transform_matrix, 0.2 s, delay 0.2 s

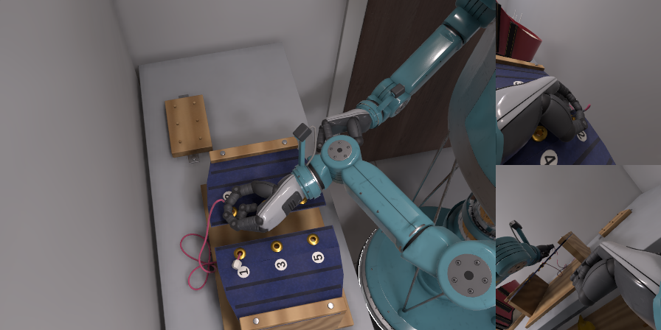R 351 -157 812, 45 89 0, 89 -45 1, 0, tips 21 44 80, 18 47 124, 6 44 74. L 599 -64 900, 85 -42 -31, -44 -90 0, 0, tips 17 -38 107, 19 -51 108, 7 -44 67. Base. Camera 636 326 1674, -11 -51 -85, -97 25 -3
right matrix: -0.005 0.892 0.452 0.351 0.001 -0.452 0.892 -0.157 1.000 0.005 0.001 0.812; gripper: 0.000; thumb: 0.021 0.044 0.080; index: 0.018 0.047 0.124; middle: 0.006 0.044 0.074
left matrix: 0.278 -0.442 0.853 0.599 -0.138 -0.897 -0.420 -0.064 0.951 -0.001 -0.310 0.900; gripper: 0.000; thumb: 0.017 -0.038 0.107; index: 0.019 -0.051 0.108; middle: 0.007 -0.044 0.067
base: 0.000 0.000 0.000

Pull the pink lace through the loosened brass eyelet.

right matrix: -0.004 0.892 0.452 0.351 0.003 -0.452 0.892 -0.156 1.000 0.005 -0.001 0.813; index: 0.018 0.048 0.125; middle: 0.007 0.043 0.074
left matrix: 0.278 -0.443 0.852 0.601 -0.138 -0.897 -0.421 -0.064 0.950 -0.001 -0.311 0.897; thumb: 0.017 -0.041 0.106; index: 0.020 -0.045 0.104; middle: 0.007 -0.044 0.066
